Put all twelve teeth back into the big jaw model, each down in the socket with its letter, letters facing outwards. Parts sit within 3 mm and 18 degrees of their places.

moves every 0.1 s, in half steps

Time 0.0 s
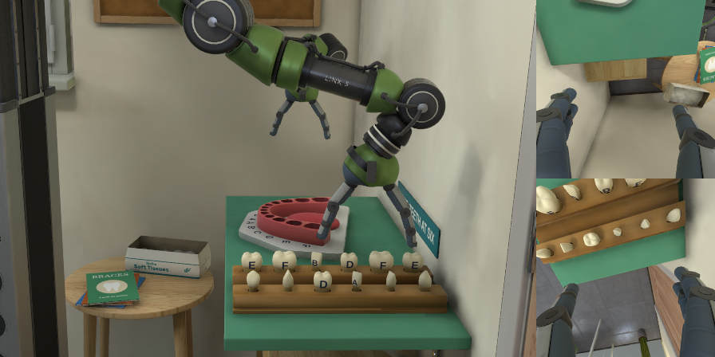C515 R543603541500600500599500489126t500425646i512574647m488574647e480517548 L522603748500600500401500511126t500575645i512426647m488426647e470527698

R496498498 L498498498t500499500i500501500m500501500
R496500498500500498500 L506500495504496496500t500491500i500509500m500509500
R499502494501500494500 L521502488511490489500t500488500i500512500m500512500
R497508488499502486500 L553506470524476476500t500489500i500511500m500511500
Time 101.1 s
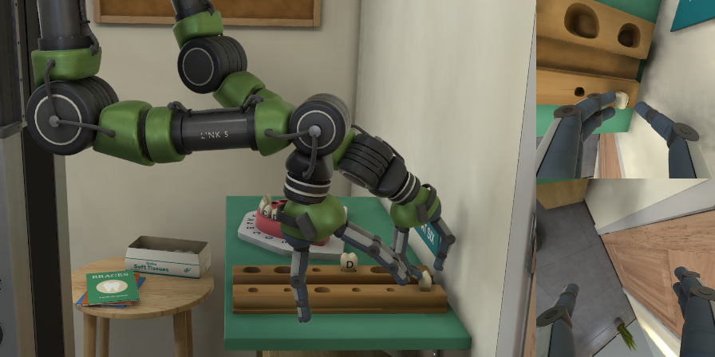C515 R530603481549587490585450482126t500425646i512574647m488574647e433547502 L574626562525597505595474517024t500521646i512480647m488480647e474540594

L498530500t500494500m500506500
L498516500t500494500i500506500m500506500
L498508502t500494500i500506500m500506500
Lt500496500i500503500m500501500
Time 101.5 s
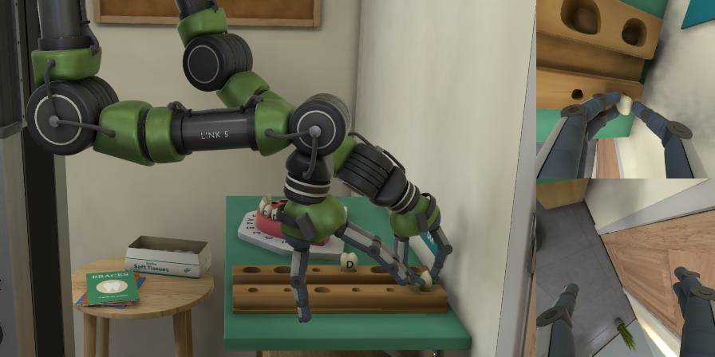C515 R530602481549587490585450482126t500425646i512574647m488574647e433547502 L574629561525597505595474518013t500516647i512485647m488485647e476538593

Lt500496498i500502499m500503499
Lt500493496i500505497m500505497
Lt500490495i500507497m500507497
Lt500491496
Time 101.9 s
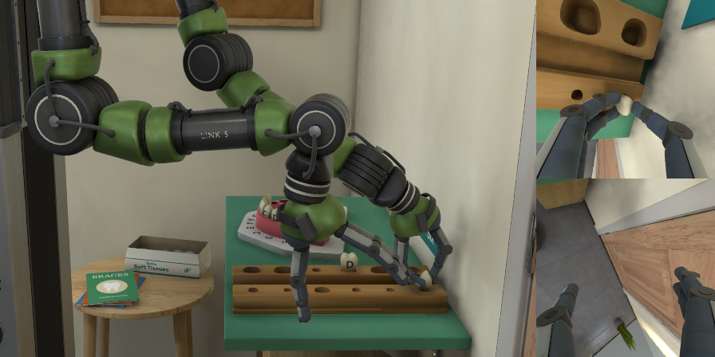C515 R530603481549587490585450482126t500425646i512574647m488574647e433547502 L574629561525597505595474518012t500515645i512485646m488486646e476538593

hold
L496492502
L498480502
L497452506498498498500
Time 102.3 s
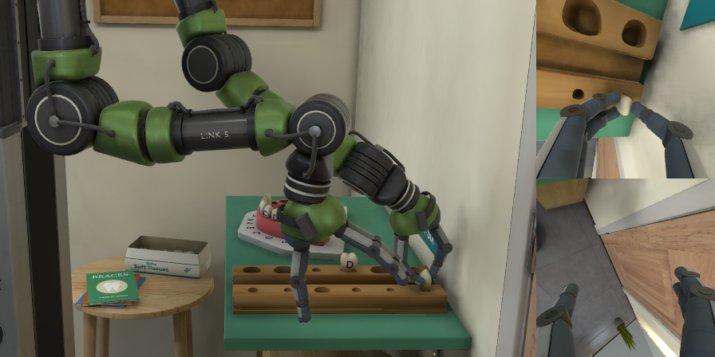C515 R530603481549587490585450482126t500425646i512574647m488574647e433547502 L574627561525597505595474518012t500515645i512485647m488486647e476539593

L495416510498496500500
L479398530498484502500
L461396561494466505500
L440418595491448507500
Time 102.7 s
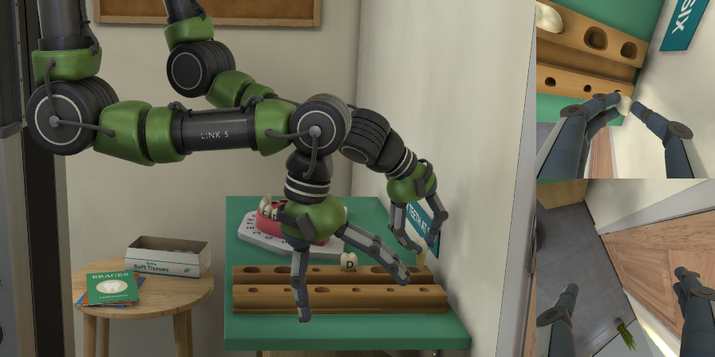C515 R530603481549587490585450482126t500425646i512574647m488574647e433547502 L570613567524597506593476529012t500515645i512485647m488486647e468542598

L425448622489434509500
L418474639489424511500
L413492645491418511500
L411498649493416511500
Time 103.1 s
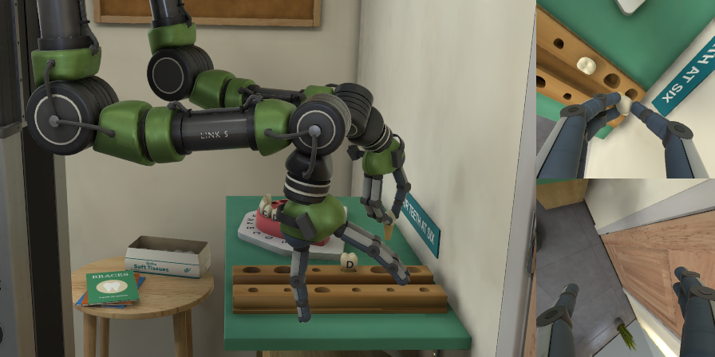C515 R530603481549587490585450482126t500425646i512574647m488574647e433547502 L558608588515599507575484564012t500515645i512485647m488486647e458545605

L411500649495414510500
L411500651497414510500
L411500649499414510500
L411500649501416510500
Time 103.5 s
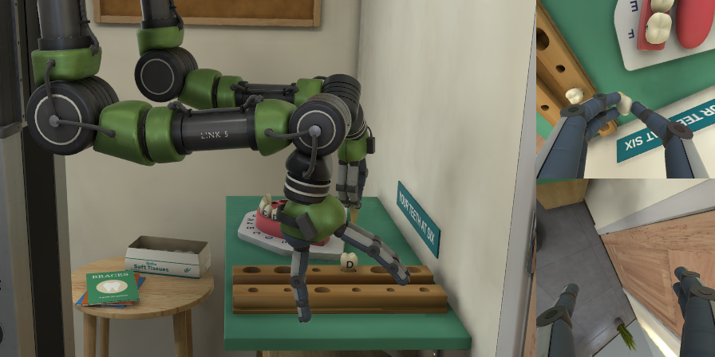C515 R530603481549587490585450482126t500425646i512574647m488574647e433547502 L544608612506599509538489592012t500515645i512485647m488486647e450547610

L411500649503414508500
L411500651505414508500
L411500651507414507500
L411500651509416507500
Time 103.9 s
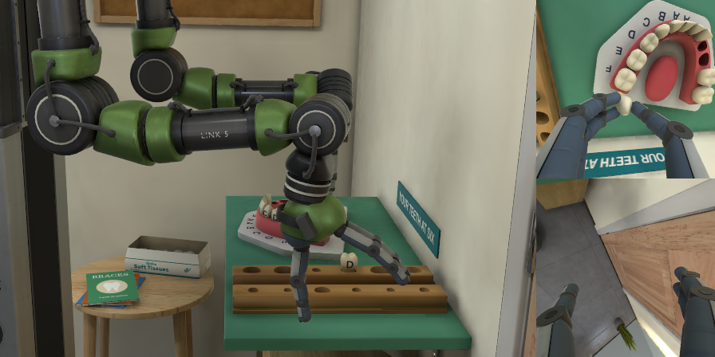C515 R530603481549587490585450482126t500425646i512574647m488574647e433547502 L530608636497599512494488599012t500514645i512485647m488486647e446547612

L411500649511416507500
L411502649513416507500
L411504649515416507500
L416508639518422506500
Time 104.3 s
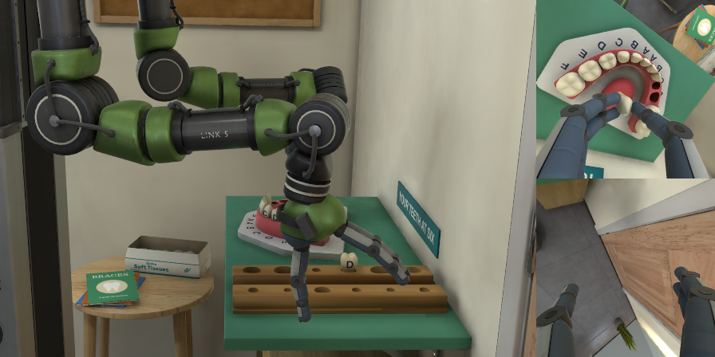C515 R530602481549587490585450482126t500425646i512574647m488574647e434547502 L516608659488598514451482585012t500514645i512485647m488486647e448547614

L425512624518430506500
L439512599514444503500
L458510571512462503500
L472508542508478503500
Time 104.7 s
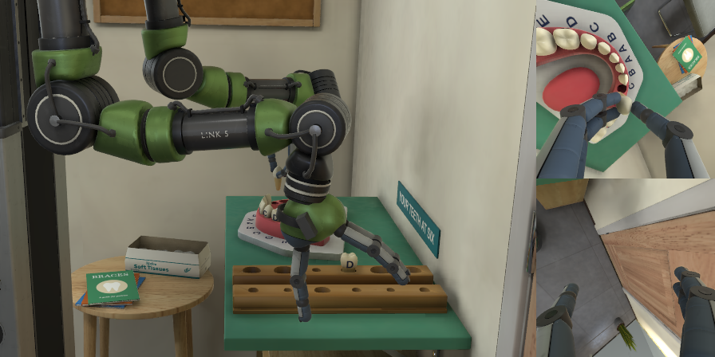C515 R530602481549587490585450482126t500425646i512574647m488574647e434547502 L507610674482597516429476566012t500514645i512485647m488486647e452546617

hold
hold
L496498502502498500500
hold
hold
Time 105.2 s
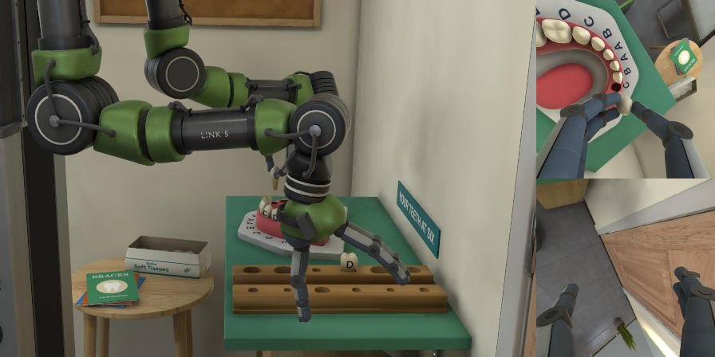C515 R530602481549587490585450482126t500425646i512574647m488574647e434547502 L506610676480597517427474564012t500514645i512485647m488486647e453546618

L498512500502498502500
L498524500506498504500
L500542500505496506500
L500552498506498504500
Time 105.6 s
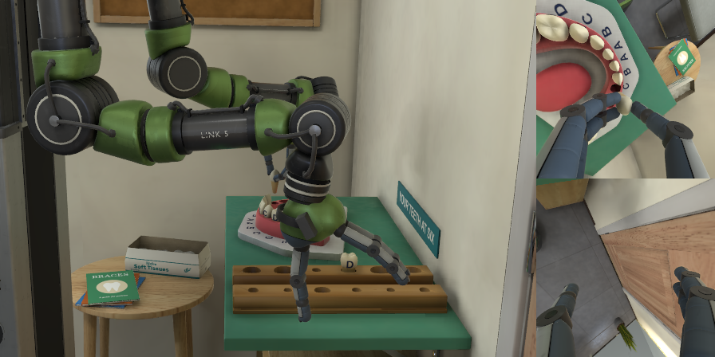C515 R530602481549587490585450482126t500425646i512574647m488574647e434547502 L505614676478596519427471562012t500514645i512485647m488486647e454546618

L500558498504498502500
L498558498
L496550500
L496540500t500493497i500507497m500507497
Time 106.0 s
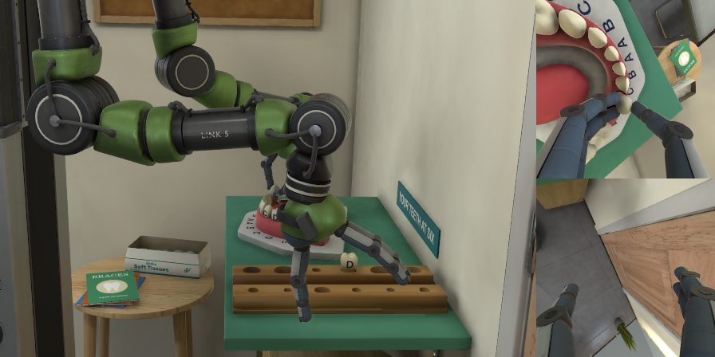C515 R531602481549587490585450482126t500425646i512574647m488574647e434547502 L506623676477595520427469561012t500514645i512485647m488486647e458545620

L498528500
L498516500
L498508500
hold
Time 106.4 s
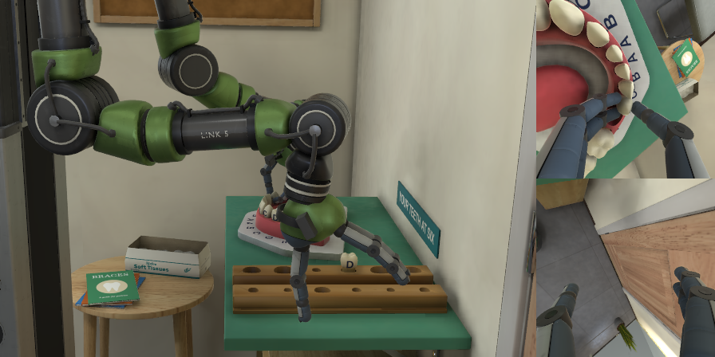C515 R530602481549587490585450482126t500425646i512574647m488574647e433547502 L506627676477595520427470561012t500515645i512486646m488486646e459545620

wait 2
L498498500t500496499i500503499m500503499
Lt500499500i500501500m500501500
L498496500t500502500i500498500m500499500
L498494500t500503500i500497500m500497500
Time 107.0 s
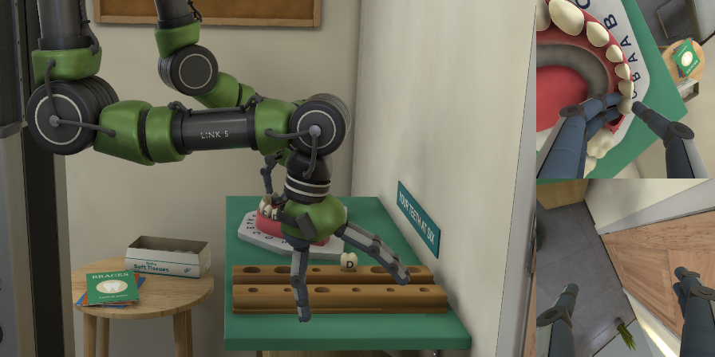C515 R530603481549587490585450482126t500425646i512574647m488574647e433547502 L505627676477595520427470561015t500517645i512484646m488485646e459545620

L498486500t500504500i500496500m500496500
L498476498502500498500t500504500i500495500m500494500
L499458494509498489500t500504500
L502444482518494475500t500504500i500496500m500496500
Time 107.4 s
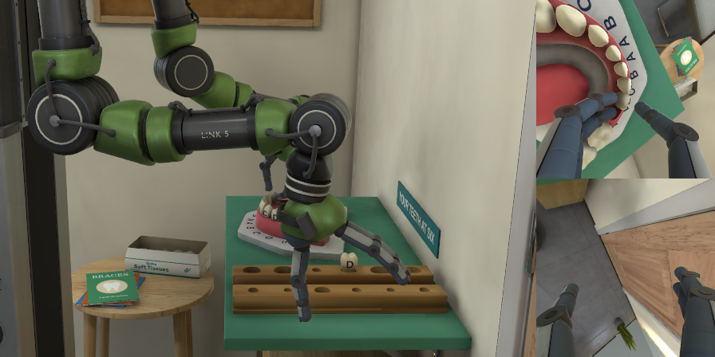C515 R531602481549587490585450482126t500425646i512574647m488574647e433547502 L506623676480595522426470560025t500521645i512480646m488480646e457546619

L513442447528474454500t500506500i500494500m500494500
L526450408530450432500
L539464371517422417500
L549478348498404411500
